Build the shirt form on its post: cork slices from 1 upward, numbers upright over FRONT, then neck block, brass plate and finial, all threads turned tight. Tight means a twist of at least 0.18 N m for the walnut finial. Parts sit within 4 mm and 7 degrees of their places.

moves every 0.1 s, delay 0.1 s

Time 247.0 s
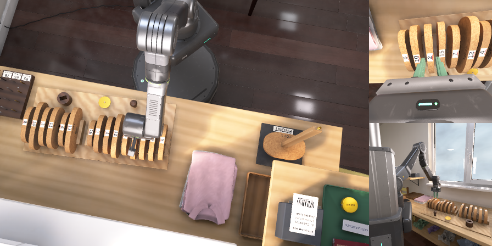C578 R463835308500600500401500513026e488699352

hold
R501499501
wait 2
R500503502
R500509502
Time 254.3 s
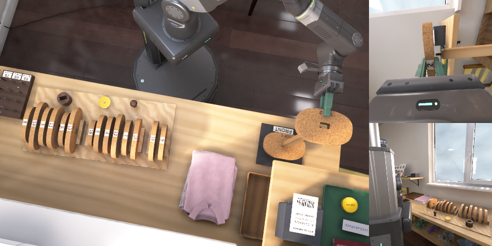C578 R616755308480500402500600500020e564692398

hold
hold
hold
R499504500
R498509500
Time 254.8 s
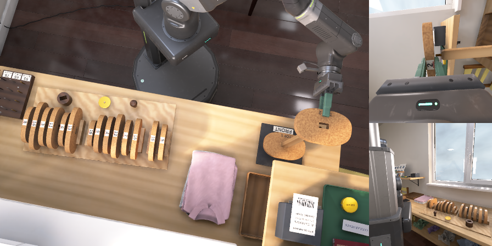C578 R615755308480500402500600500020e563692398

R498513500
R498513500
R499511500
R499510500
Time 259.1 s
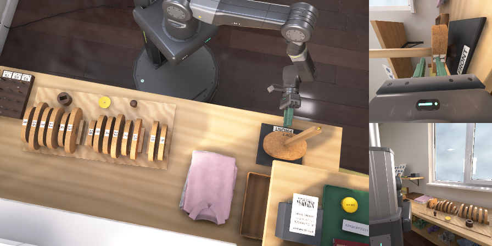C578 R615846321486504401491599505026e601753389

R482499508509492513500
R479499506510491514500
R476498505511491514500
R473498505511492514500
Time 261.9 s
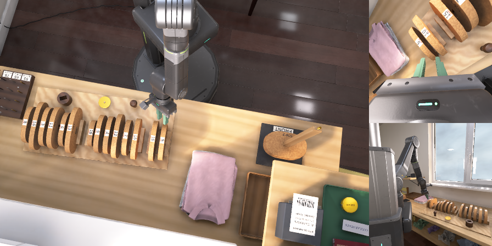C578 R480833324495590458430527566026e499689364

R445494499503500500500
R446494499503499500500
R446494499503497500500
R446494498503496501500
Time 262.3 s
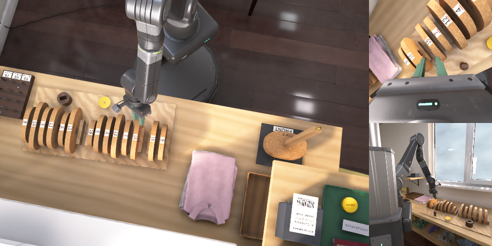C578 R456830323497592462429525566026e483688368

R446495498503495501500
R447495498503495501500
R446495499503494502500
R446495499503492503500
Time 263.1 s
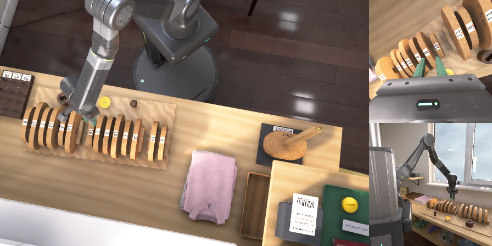C578 R409827321501596472416516551026e457696371

R446498500506489503500
R446499501507489503500
R446501501508488503500
R446502502508487503500
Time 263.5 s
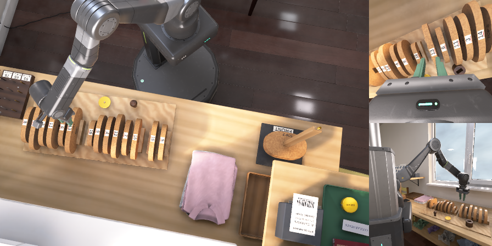C578 R385826321501598482408508537026e445705369

R448505502509486503500
R451507503510486502500
R460512503509489502500
R471516503506493502500
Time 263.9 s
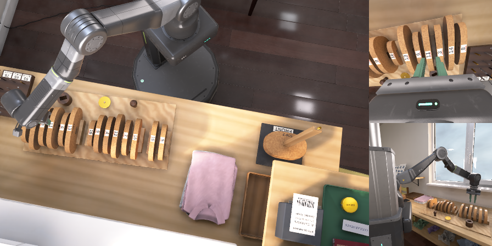C578 R360830322501600497401501516026e431726364

R485516501503497501500
R495513500
R501507500
hold
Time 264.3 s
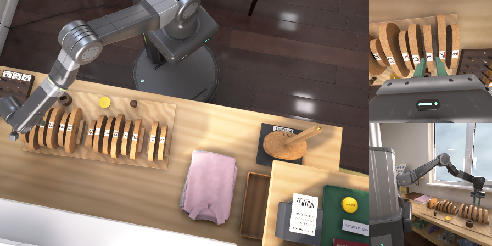C578 R356835322500600500401500514026e428732362

hold
R501500500
hold
hold
R502499500
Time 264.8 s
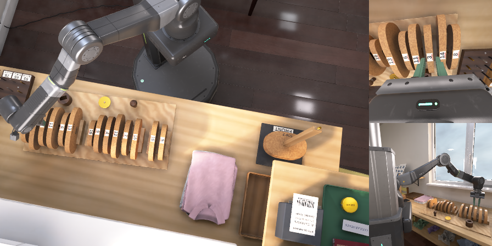C578 R356836322500600500401500514026e428733362

R503499500
hold
hold
R502503501
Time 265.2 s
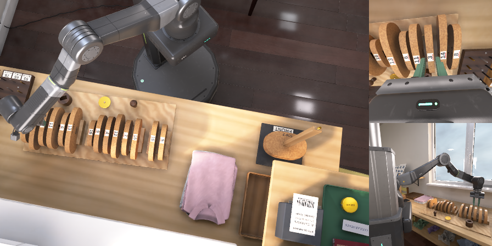C578 R357836322500600500401500514026e428732362

R502507501
R502511501
R501513500
R501516500
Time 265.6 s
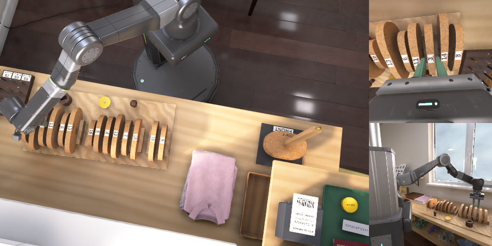C578 R357840322500600500401500514026e427735361

R501516500
R501513501
R501509501
R501504500
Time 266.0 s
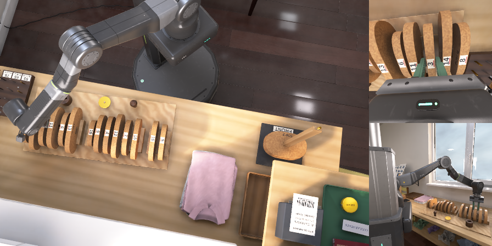C578 R357846322500600500401500514026e426738361

hold
hold
R501503500500500500474
hold
hold
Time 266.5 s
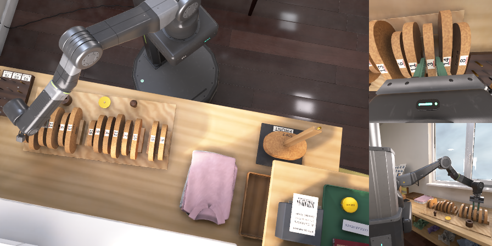C578 R357846322501600500401501514026e426738361

hold
hold
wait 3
R502496500
R502487500
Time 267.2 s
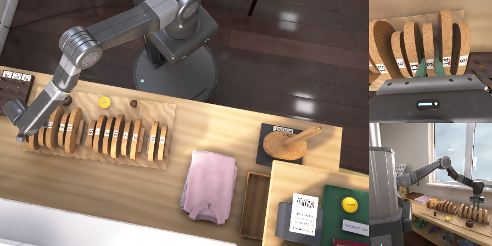C578 R357846322501600500401501514020e426739361

R501471500
R501458501
R501449500500499501500
R502445499
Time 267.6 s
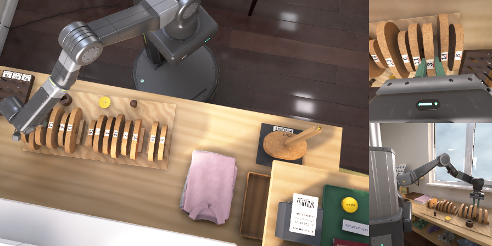C578 R357836322500600500401500514020e428732362

R507445495498499502500
R513447490497498503500
R524452485496497503500
R533458481494498503500
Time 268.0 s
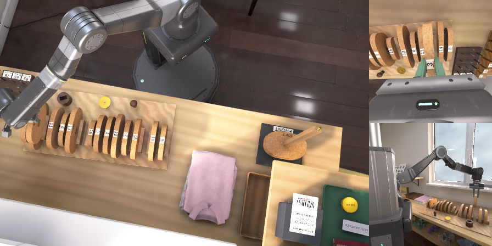C578 R359812320497600497401497512020e435718366

R540465480489502502500
R544469480485505501500
R547473481484507501500
R549475482484507500500
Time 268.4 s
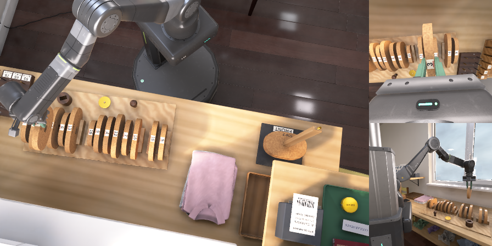C578 R375797311493598482401496514020e449701371

R551477483484507499500
R551479485484507499500
R552481487485507498500
R553481488486506497500
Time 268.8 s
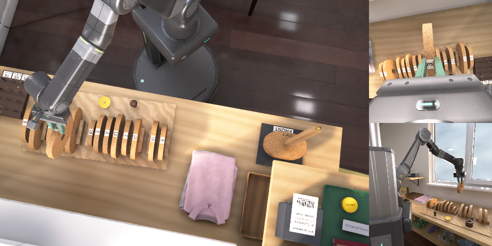C578 R397787304490591460403501526020e465687379

R553482488486506497500
R554483489486506497500
R554483491486506497500
R554483493487505496500
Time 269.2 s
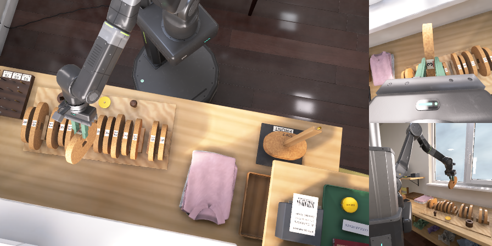C578 R423779298488580441407512535020e482677391

R555484493487504495500
R555484493487504495500
R555485495488503495500
R556485496488503495500
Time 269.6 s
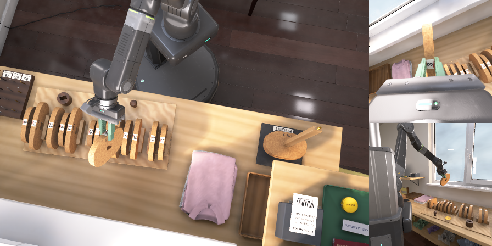C578 R446772295489568427411525538020e493672400

R556486496488502494500
R556486497488501494500
R556486497489501493500
R557485498489501493500
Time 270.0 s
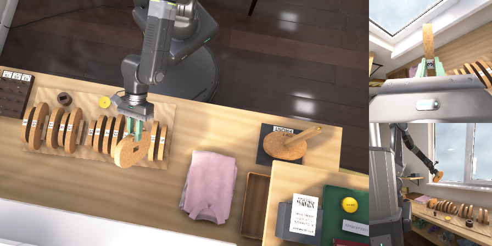C578 R467767293491556418414538535020e498671406

R558485499489500492500
R558485499490500492500
R558486500490500492500
R558486500491499491500
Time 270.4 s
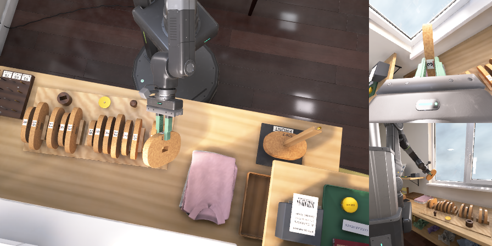C578 R491762293495544410420552530020e503670411

R558486501491499491500
R557487502491499491500
R557488503492499490500
R557489503493500489500
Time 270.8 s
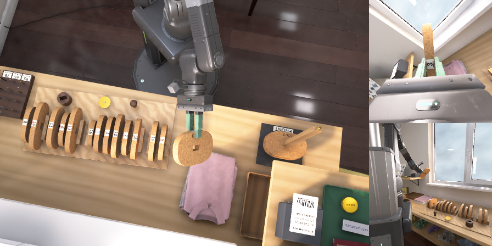C578 R516756293500531405428566522020e507669413

R556489504493500490500
R556490504493500490500
R556490505493501489500
R555491506493502488500
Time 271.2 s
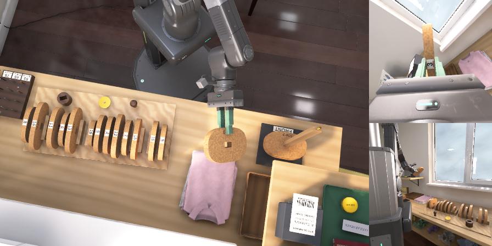C578 R540752295503521402439578515020e512670410

R555492506493502488500
R555492507494503488500
R554493508494504488500
R553494508494504487500
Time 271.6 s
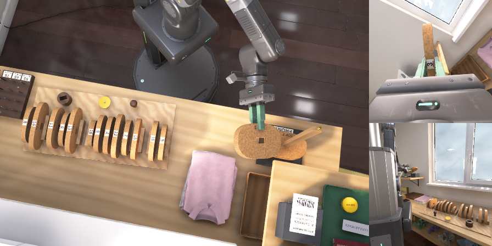C578 R564749297502512401455589510020e523673406

R553495508494506486500
R552496510494507485500
R551498511495508485500
R548499511495509485500
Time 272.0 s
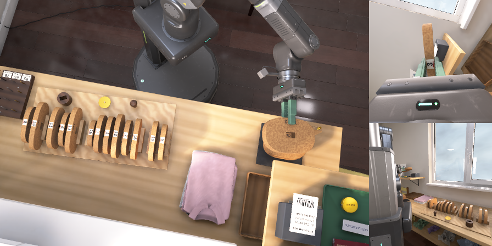C578 R587747301494504400475597505020e539678401

R544501511495510485500
R540505511496509486500
R535510510498505491500
R528514508499500497500
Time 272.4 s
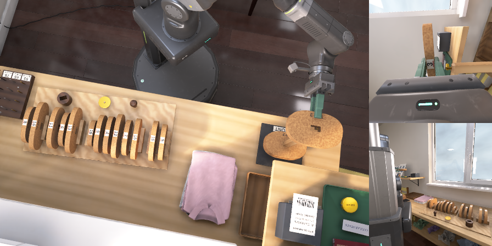C578 R608748306480500402498600501020e556687399

R515514504
R504511501
R499506500
hold
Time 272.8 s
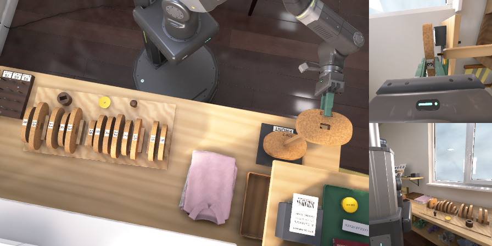C578 R616754308480500402500600500020e563692398

hold
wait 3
R497498500
R496498501
hold
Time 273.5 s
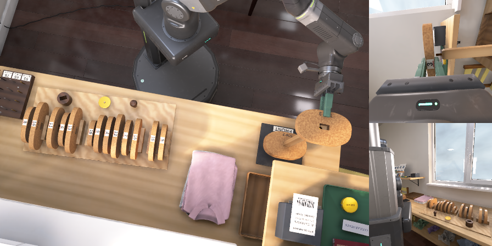C578 R615754308480500402500600500020e563692398

hold
R499499500
hold
R499503501
R499507502
R500511502
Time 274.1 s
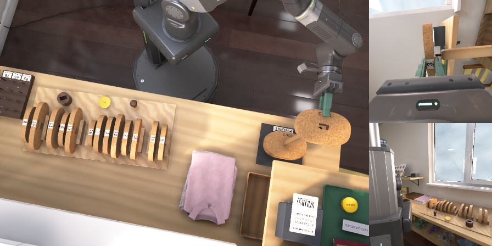C578 R615756308480500402500600500020e564692398

R500513502
R499513501
R498510500
R498510500
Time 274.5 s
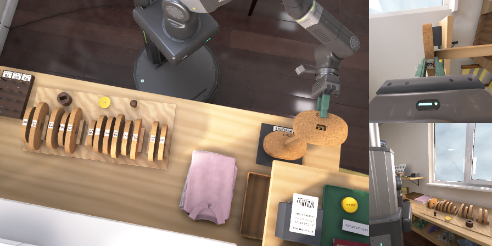C578 R616761308480500402500600500020e566695397

R499513501
R499523501
R499533500
R499542500
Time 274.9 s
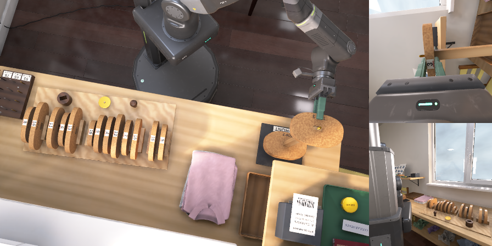C578 R616770309480500402500600500020e570698395

R499547501
R499551501
R499552500
R499551500
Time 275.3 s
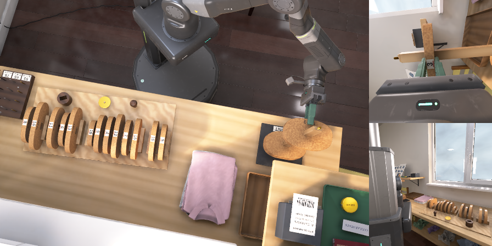C578 R616791308480500402500600500020e580710391

R499551501
R499551501
R499551501
R499551501
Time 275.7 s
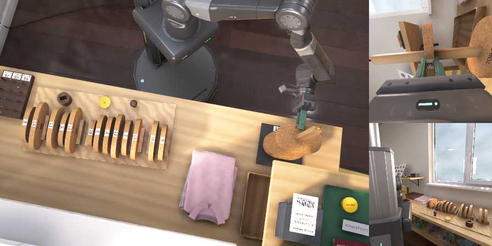C578 R616816309480500402500600500020e592731386

R499550501
R499542501
R499533501
R499523501
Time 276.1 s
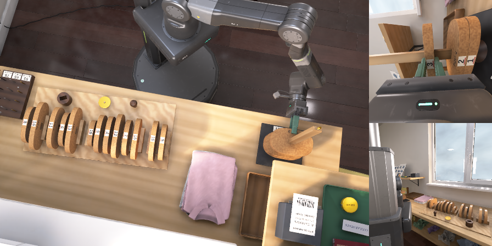C578 R616834309480500402500600500020e596744384

R499515501501500500510
R499507501501500500506
R499502501500500500500
hold
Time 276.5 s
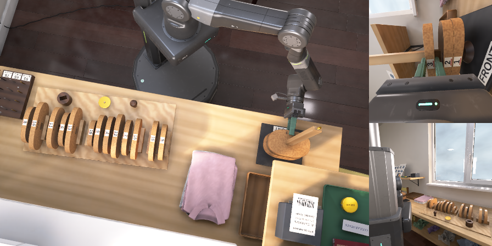C578 R616840309480500402500600500030e598751383

hold
hold
hold
hold
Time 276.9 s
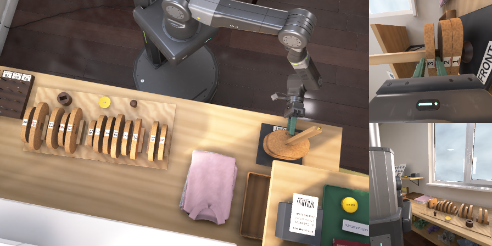C578 R616840309480501402500600501027e598751383

R499499501
R500500504
R501500508
R501500512
R502500517
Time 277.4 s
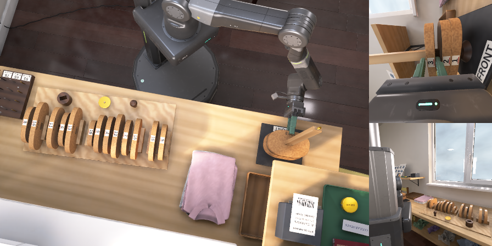C578 R616840310480500402500600500026e599751384

R501500521500499501500
R494498523502498504500
R485497521504496508500
R481496514506494511500
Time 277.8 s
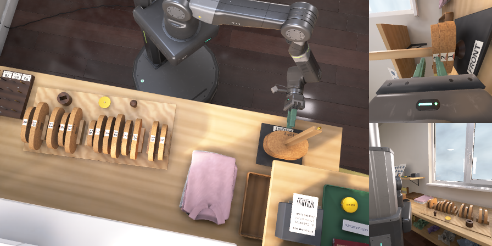C578 R616840319481501402497600501026e600750389

R479497506508492512500
R476497502509492513500
R474497500510492514500
R472497499511492514500
